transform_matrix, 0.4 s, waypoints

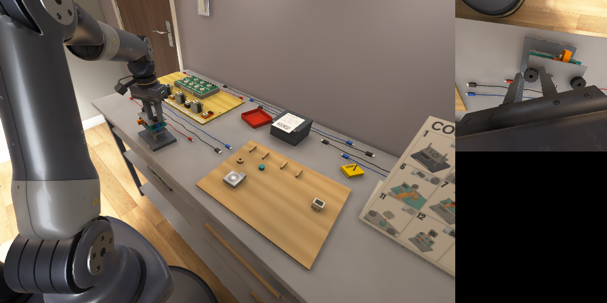R 457 277 124, 0 1 -100, -26 97 1, 31. Base. Camera 99 -297 522, 60 44 -67, 59 -81 0
matrix: -0.967 -0.256 -0.003 0.457 -0.256 0.967 0.007 0.277 0.001 0.008 -1.000 0.124; gripper: 0.031
base: 0.000 0.000 0.000

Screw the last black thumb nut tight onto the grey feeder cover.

matrix: -0.955 -0.298 -0.001 0.457 -0.298 0.955 0.009 0.277 -0.002 0.009 -1.000 0.124; gripper: 0.000
